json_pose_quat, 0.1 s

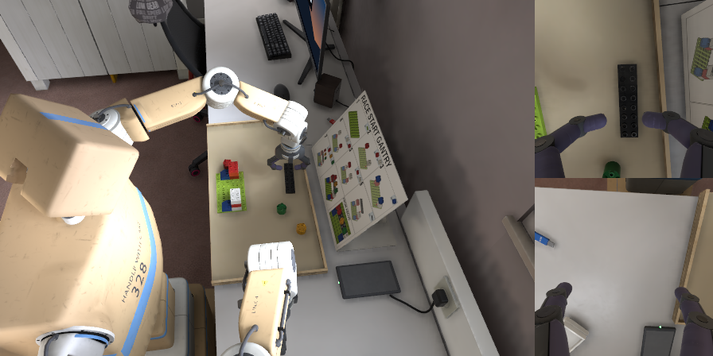R 390 -123 153, 0 0 -100, 0 100 0, 126, tips 0 -74 146, 0 74 147. L 498 385 66, 1 16 -99, 100 -9 -1, 39, tips 0 29 130, 0 -27 131. Base. Camera 333 -420 1110, 7 59 -80, 99 -12 -1
{"right": {"position": [0.390, -0.123, 0.153], "rotation": [0.001, 0.000, -1.000, 0.001], "gripper": 0.126, "thumb": [0.000, -0.074, 0.146], "index": [0.000, 0.074, 0.147]}, "left": {"position": [0.498, 0.385, 0.066], "rotation": [0.056, -0.736, -0.672, -0.056], "gripper": 0.039, "thumb": [0.000, 0.029, 0.130], "index": [0.000, -0.027, 0.131]}, "base": [0.000, 0.000, 0.000]}

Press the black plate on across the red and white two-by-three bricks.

{"left": {"position": [0.506, 0.388, 0.054], "rotation": [0.049, -0.738, -0.671, -0.054], "index": [0.000, -0.027, 0.130]}}
